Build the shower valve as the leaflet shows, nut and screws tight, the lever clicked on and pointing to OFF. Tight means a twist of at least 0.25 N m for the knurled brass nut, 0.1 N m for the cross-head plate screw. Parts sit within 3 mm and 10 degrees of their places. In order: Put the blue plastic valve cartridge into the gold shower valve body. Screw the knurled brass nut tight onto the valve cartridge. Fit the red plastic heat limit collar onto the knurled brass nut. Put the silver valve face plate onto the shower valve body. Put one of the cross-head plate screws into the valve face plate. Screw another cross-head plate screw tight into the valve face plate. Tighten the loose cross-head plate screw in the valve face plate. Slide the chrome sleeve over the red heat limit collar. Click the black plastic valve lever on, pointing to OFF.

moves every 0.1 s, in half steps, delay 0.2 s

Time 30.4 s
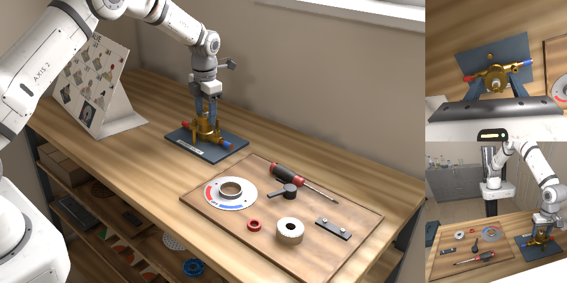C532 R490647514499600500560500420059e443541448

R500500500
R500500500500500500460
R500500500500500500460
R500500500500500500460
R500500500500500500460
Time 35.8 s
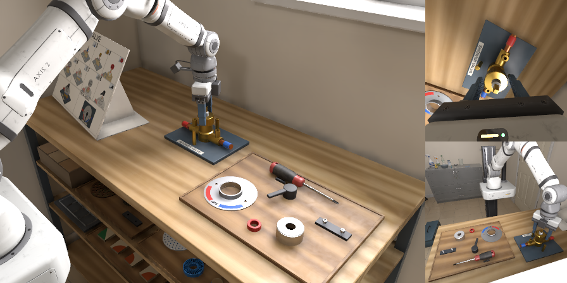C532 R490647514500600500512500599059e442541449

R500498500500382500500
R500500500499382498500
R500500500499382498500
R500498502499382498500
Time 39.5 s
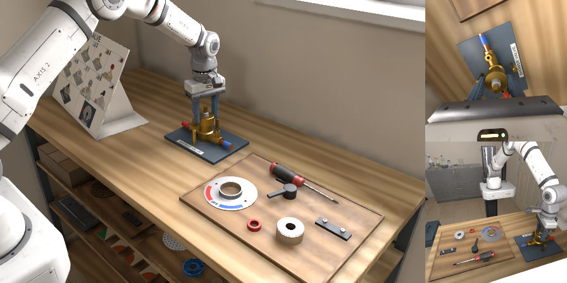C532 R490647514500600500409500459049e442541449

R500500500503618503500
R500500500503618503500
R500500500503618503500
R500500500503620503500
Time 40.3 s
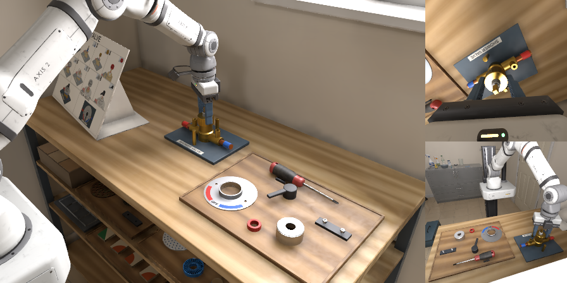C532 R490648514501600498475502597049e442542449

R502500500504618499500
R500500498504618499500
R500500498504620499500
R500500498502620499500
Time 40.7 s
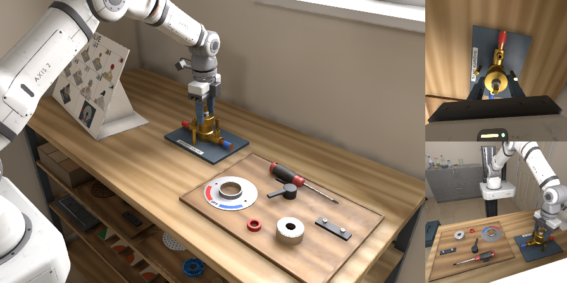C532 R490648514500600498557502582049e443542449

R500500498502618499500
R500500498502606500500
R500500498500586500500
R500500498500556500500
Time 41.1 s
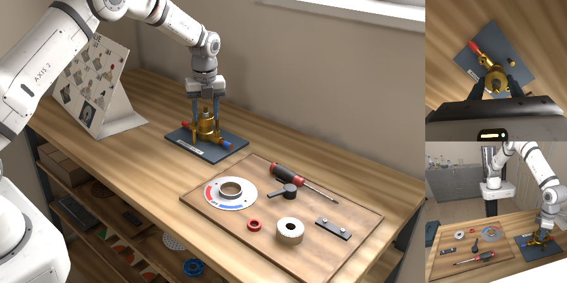C532 R490648514499600500600501499049e443542449

R500500498500526500500
hold
hold
R500500498500498500510
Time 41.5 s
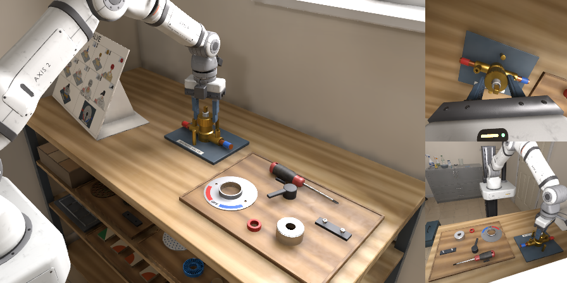C532 R490648514500600500594500465049e443542449

R500500498500492500500
R500500498500468500500
R498498500500442500500
R498498501500414498500
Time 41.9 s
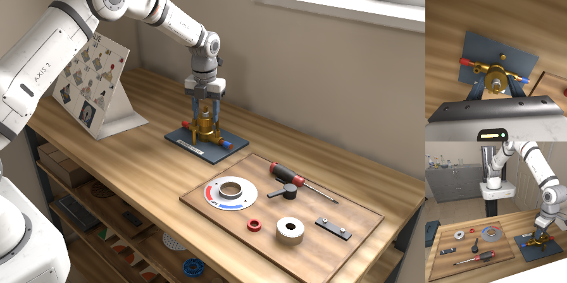C532 R490648514500600500595500469059e443542449

R500500500500394498500
R500500500499386498500
R500500500498386500500
R498500500498384500500
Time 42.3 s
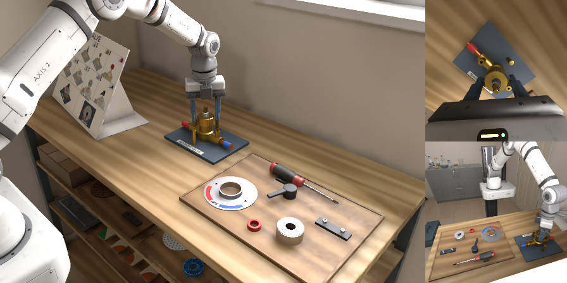C532 R490648514500600500597500524059e443542449

R500500498500384498500
R500498500500384498500
R500498500499386498500
R500500500499386498500
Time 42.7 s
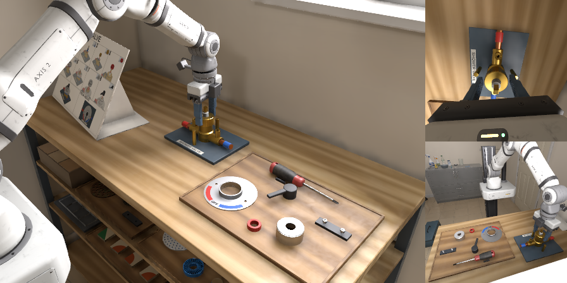C532 R490648514500600500546500589059e442542449

R500500500498384500500
R500498500498384500500
R500500500500384500500
R498500500500384498500
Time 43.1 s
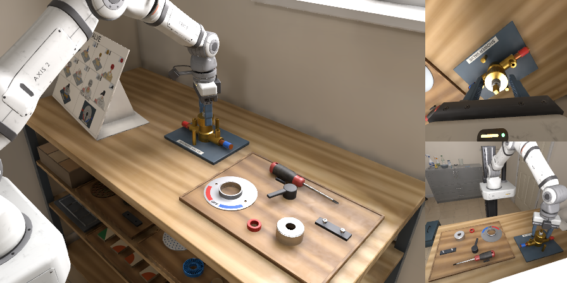C532 R490648514501600500464500593059e442542449

R500500498499386498500
R500498500499386498500
R500500500500384498500
R500500500500384498500
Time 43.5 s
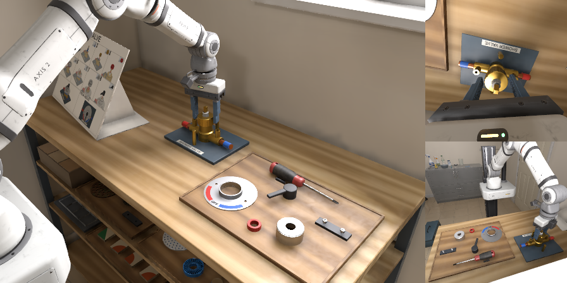C532 R490648514500600500406500535059e442541448

R500500500499384498500
R500500500499384498500
R498500500498384500500
R498498500498386500500
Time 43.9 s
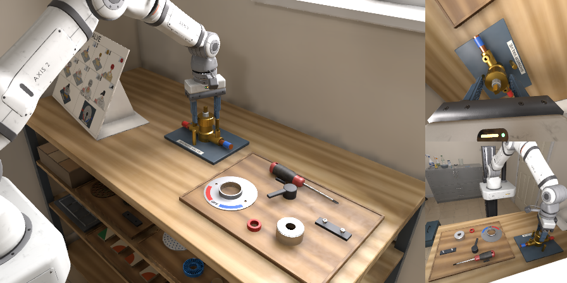C532 R490648514500600501412501452059e443541448

R500498500500386498500
R500500500500384498500
R500500498500388498500
R500500500499406498500
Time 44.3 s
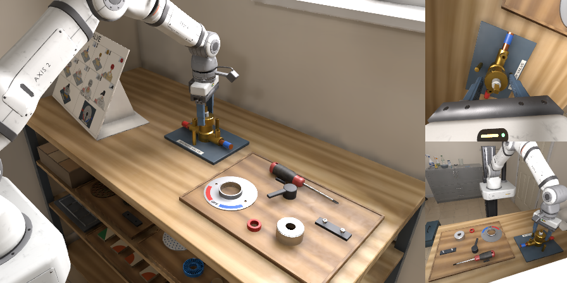C532 R490648514500600500477500403059e443542449

R500498500498430500500
R498498500500460500500
hold
hold
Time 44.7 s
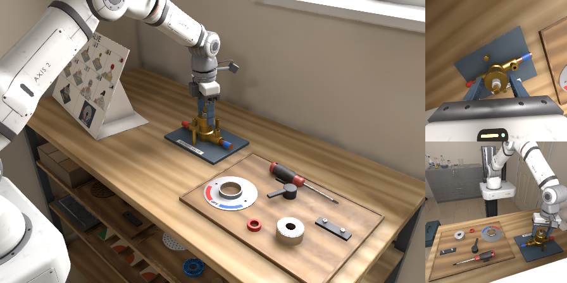C532 R490648514500600500545500410059e443542449

hold
R500500500500500500460
R500500500500500500460
R500500500500500500460
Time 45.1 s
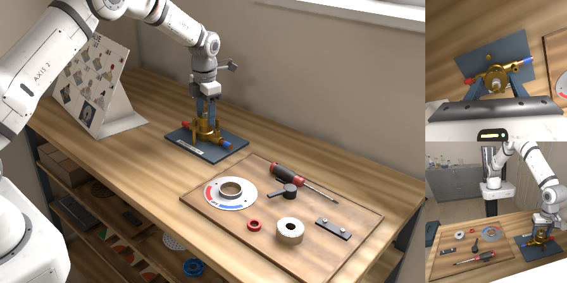C532 R490648514500600500550500413059e443542448

R500500500500500500460
R500500500500504500490
R500500500500530500490
R500500500500560500490
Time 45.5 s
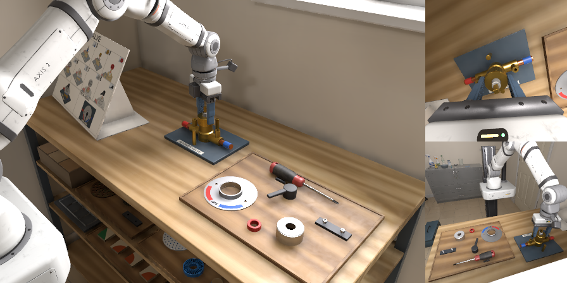C532 R490648514500600500550500413049e443542449

R500500500500586502500
R500500500501604502500
R500500500501614502500
R500500500501616502500
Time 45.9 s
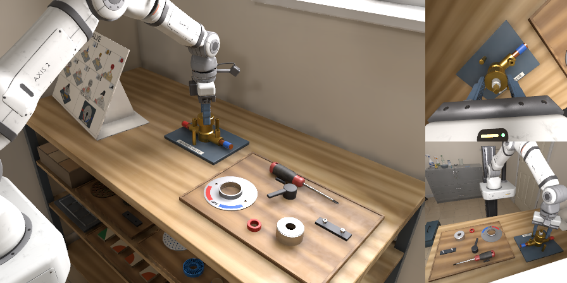C532 R490648514500600500504500400049e443542449

R500500500501614502500
R500500500501614502500
R500500500502614500500
R500500500502614500500
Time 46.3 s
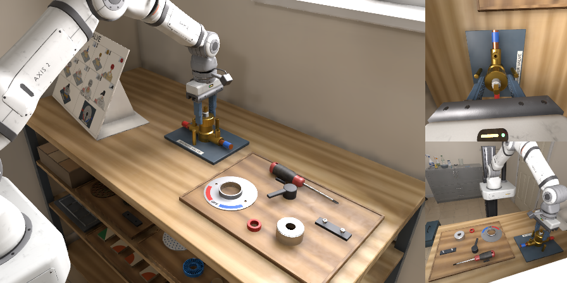C532 R490648514500600500428500431049e443542449

R500500500504616501500
R500500500504616501500
R500500500501614502500
R500500500501614502500
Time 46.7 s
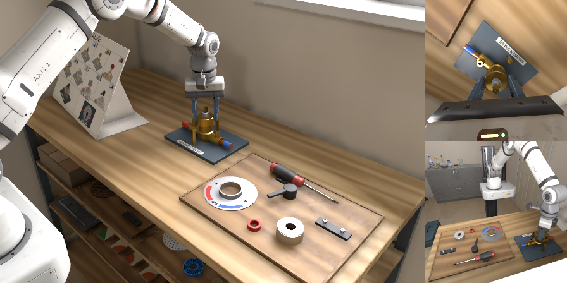C532 R490648514501600500400501508049e442542449

R500500500503614503500
R500500500503616503500
R500500500503616503500
R500500500505614503500
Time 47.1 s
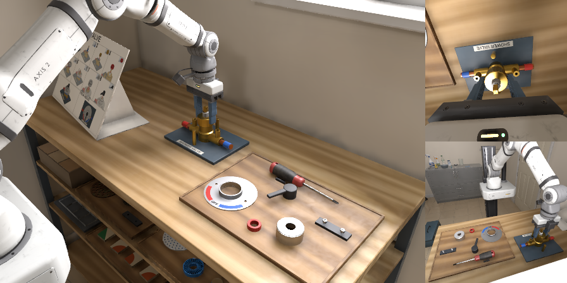C532 R490648514502600499439502579049e442542449

R500500500505614503500
R500500500506616501500
R500500500506616501500
R500500500506610500500
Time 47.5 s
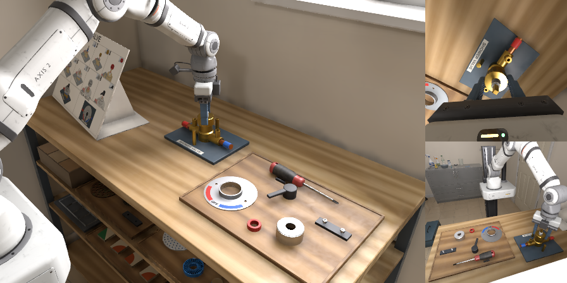C532 R490648514500600498519502598049e442542449

R500500500504592499500
R500500500502570499500
R500500500502540499500
hold
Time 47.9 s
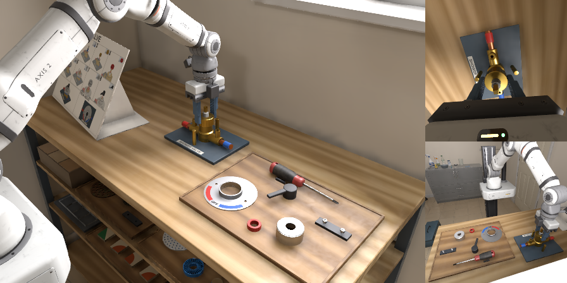C532 R490648514499600498580502560049e443542449

hold
R500500500502500499500
R500500500502504499500
R500500500502526499500
R500500500502544499500
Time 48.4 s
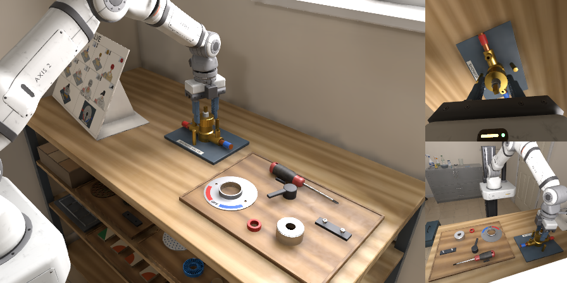C532 R490648514499600499586501551049e443542449

R500500500502534499500
hold
R500500500500504498500
hold
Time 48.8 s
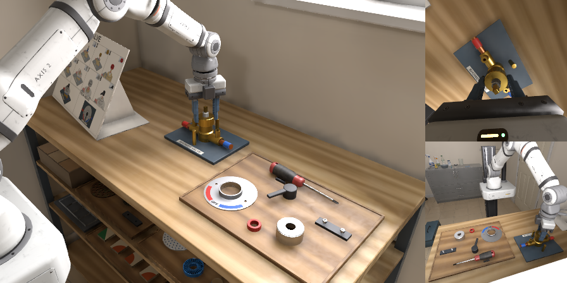C532 R490648514499600499595501531049e443542449

hold
R500500500500516498500
R500500500500526498500
R500500500500520498500
hold
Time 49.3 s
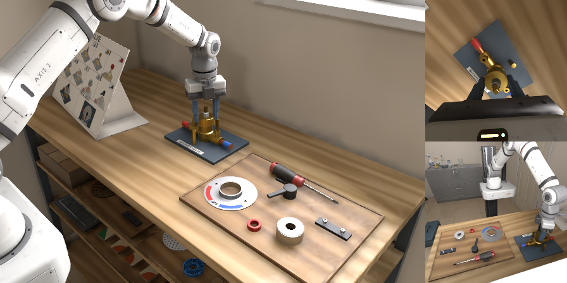C532 R490648514499600500596501527049e443542449

hold
R500500500500506500512
hold
hold
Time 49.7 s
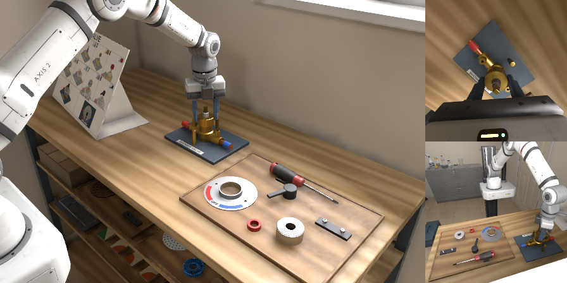C532 R490648514500600500598500521049e443542449

hold
R500494498
R500474498
R501452496
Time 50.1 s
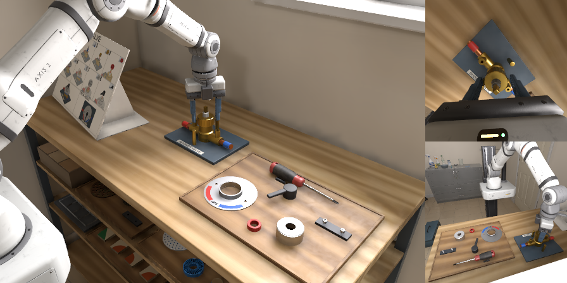C532 R490648514500600500598500519061e443542449

R501430488502502500500
R505424470503502503500
R514450436509502515500
R520486406516504525500
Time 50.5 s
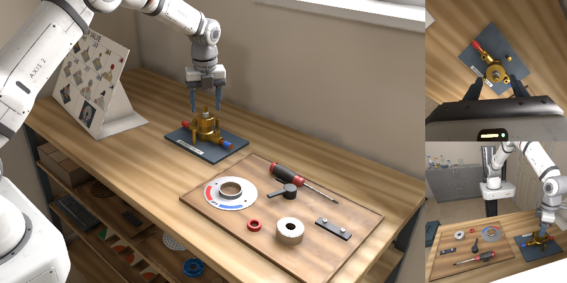C532 R490637513499600501598500518061e441537446

R525510393527506532500
R525518393534506529500
R527522393535510523500
R528524396537514518500
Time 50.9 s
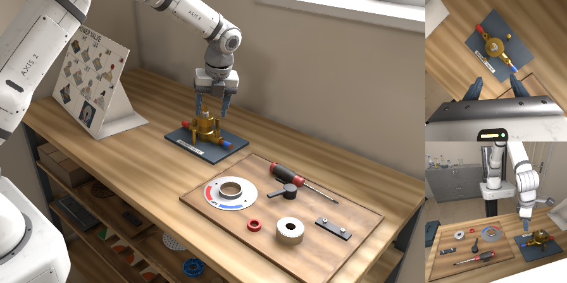C532 R494634493481597516597516516061e446528432

R528524396536520511500
R530524396536524505500
R535526395533528498500
R537526394529530493500
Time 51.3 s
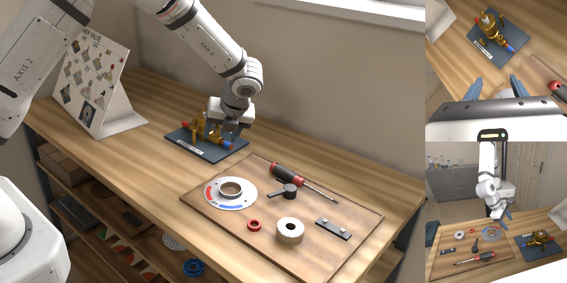C532 R500639471475586544597524509061e454525415

R537526394524532487500
R538526392519534482500
R537526394511534480500
R536526400505532479500
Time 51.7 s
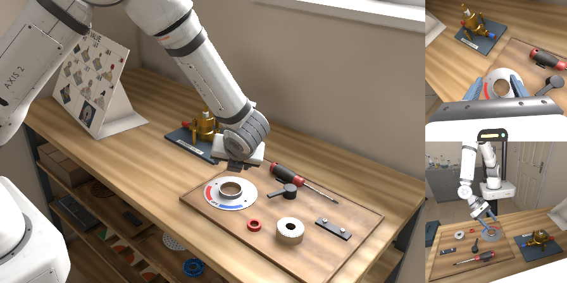C532 R508645449493575565598517491061e460524399

R531524411501528482500
R528520421498524485500
R523516434499518489500
R518514445498514493500
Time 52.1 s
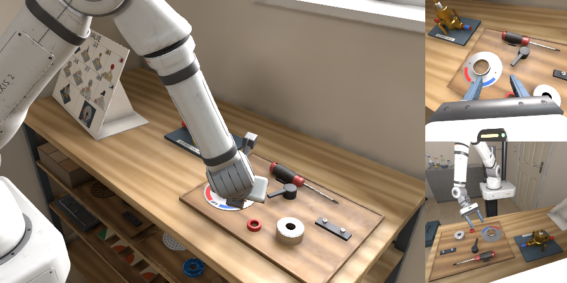C532 R516650426521572567595503468061e462524385

R512512460499510498500
R509508473498506500500
R503502486
R501500496
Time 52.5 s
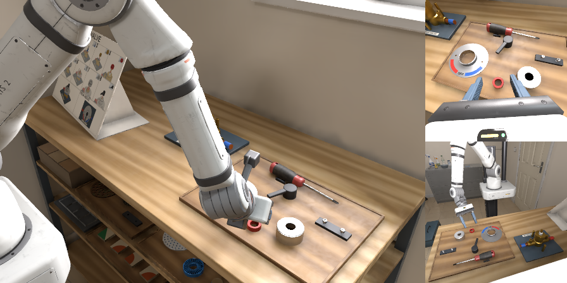C532 R519653417528571564592500461061e464525380

hold
hold
R505510512500500500483
R507522520
R506532518500502500500
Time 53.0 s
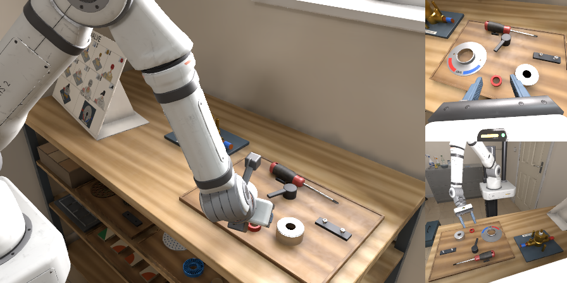C532 R519653416528572564592500460061e464525379

R502534509
R501528502
R500520500
R500510500
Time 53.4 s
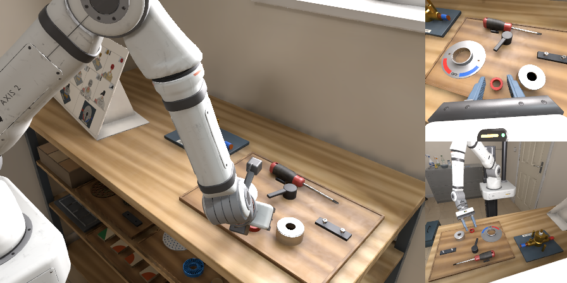C532 R520659420528572563591500459044e468530382

hold
hold
R500500500500500500460
R500500500500500500460
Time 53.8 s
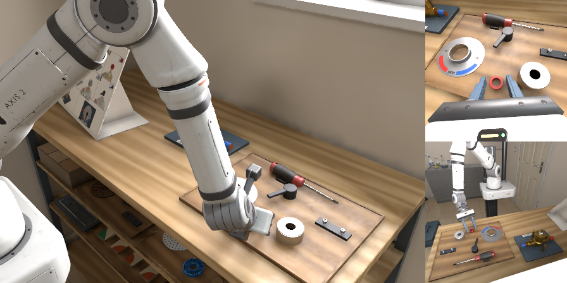C532 R520662420529572564591500459044e470532382

R500500500500500500460
R500498500500500500466
hold
hold
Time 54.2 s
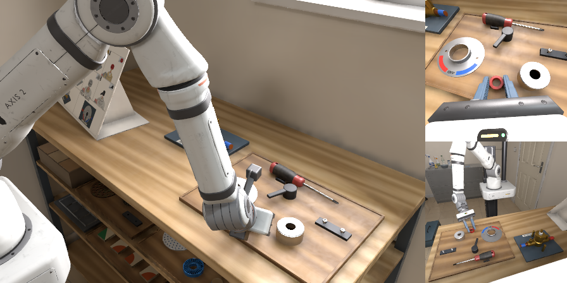C532 R520662420529572564591500459030e470532382

R500496500
R499476504
R494452515500498498500
R483440549500492498500
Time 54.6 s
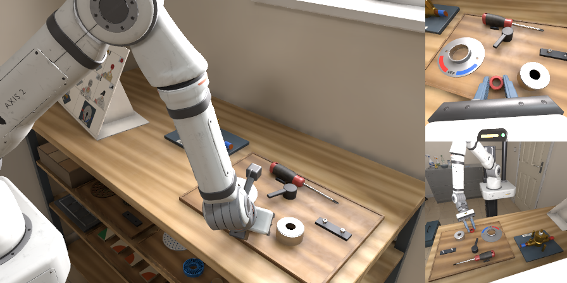C532 R521661420528572563591500459030e469530382

R473440584500486500500
R467448605498484501500
R463454612498484501500
R460458616500486502500
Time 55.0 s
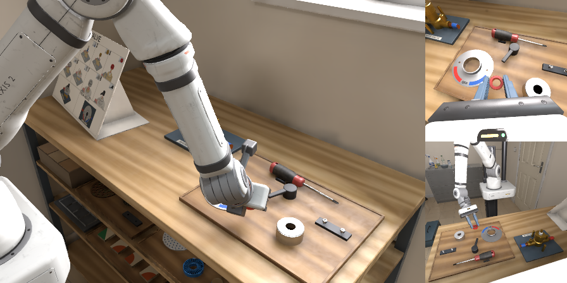C532 R517650429526572565593499464030e462524387

R462460618500486502500
R461462620500486502500
R462464618500486502500
R462464618502488500500
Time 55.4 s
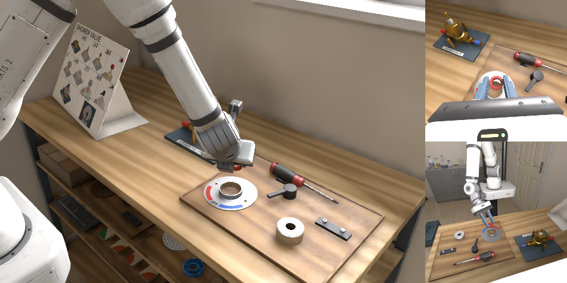C532 R509641454518573566597500474030e453518400

R464464619502490499500
R464466619502490499500
R463468614502490499500
R465474607502492499500
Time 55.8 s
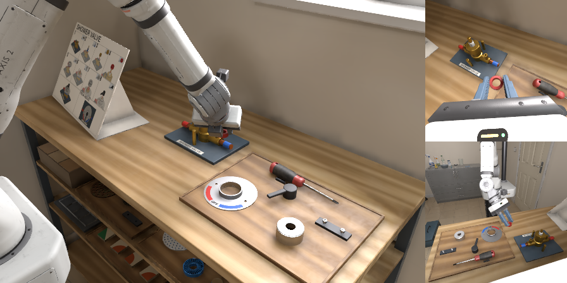C532 R501634479512573567599500483030e445516411

R470480595502494499500
R475486584504494501500
R477492573504494501500
R481506557502494500500
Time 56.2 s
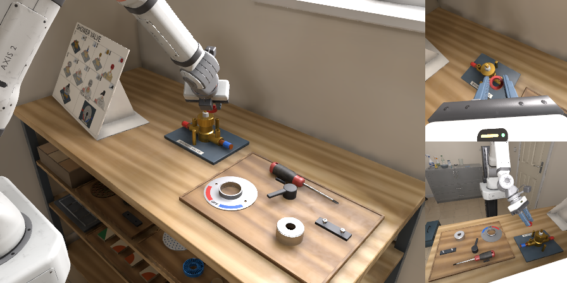C532 R494628502508573568599499489030e440517420

R488518540
R495522521500498500500
R499520506
R500512500
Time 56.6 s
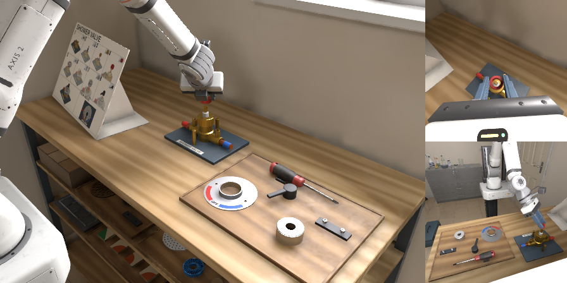C532 R490629515505572569600500493030e440521427

hold
hold
hold
hold
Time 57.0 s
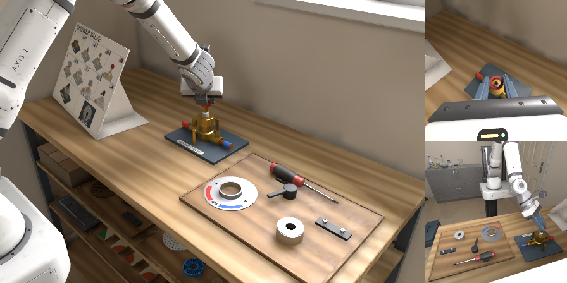C532 R490632516505572569600500493030e441523429

R498500500
R496502499
R498506500
R500510500
R500512500
R500510500
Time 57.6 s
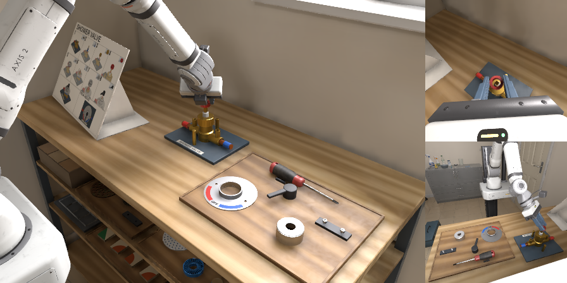C532 R489633516505572569600500493030e441523429

R498510500
R500512500
R500512500
R500512500
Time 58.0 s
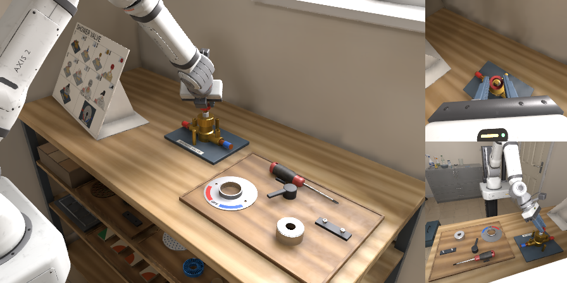C532 R489635516505572569600500493030e442524430

R500512498
R500512500
R500510500
R498512500
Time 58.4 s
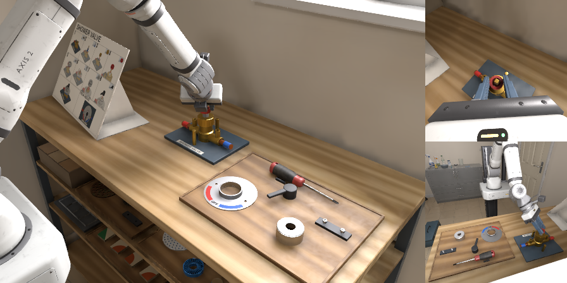C532 R489638516505572569600500493030e443526431

R499512498
R499510498
R499508498
R499508498
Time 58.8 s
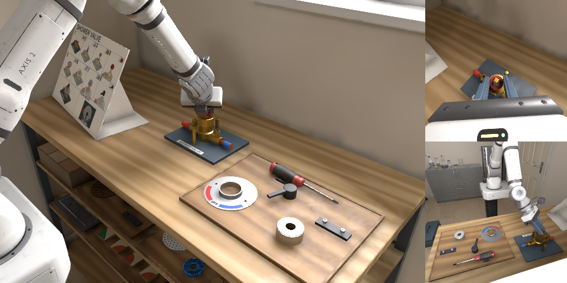C532 R490640516505572570600499493030e444527432

hold
R499504498
hold
hold
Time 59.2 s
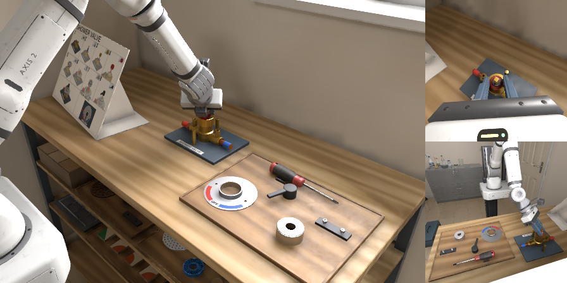C532 R490642516505571570600499493030e444528432

R500500500500500500500
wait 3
R500500500500500500540
R500502498500500500540
R499504498500500500540
R500502500500500500537
R500500500
hold
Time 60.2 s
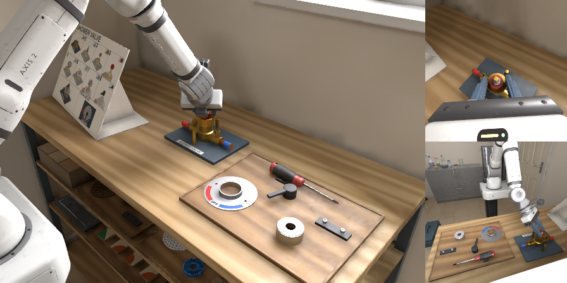C532 R490642516505571570600499493044e445528432

hold
hold
hold
hold
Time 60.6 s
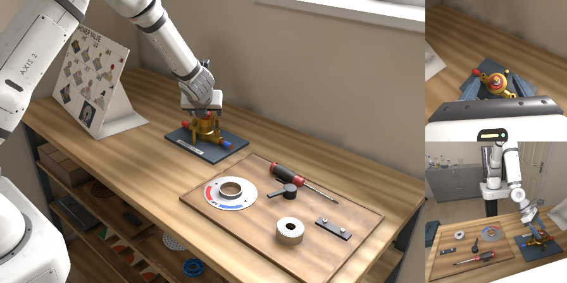C532 R490642516505571570600499493072e445528433

R499494498
R498476493
R501458482
R507452456
R513460431498502500500
R521488408496500499500
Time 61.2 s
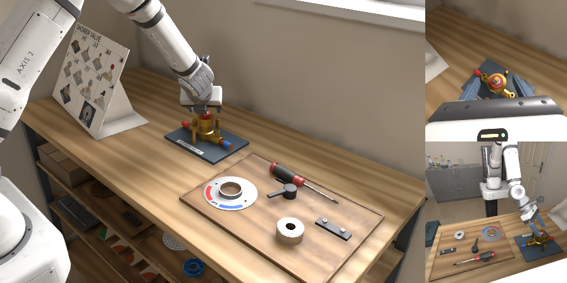C532 R489638514505571570600499493072e443525430

R524514397496496499500
R527530391496494499500
R529534392
R527538393500496502500
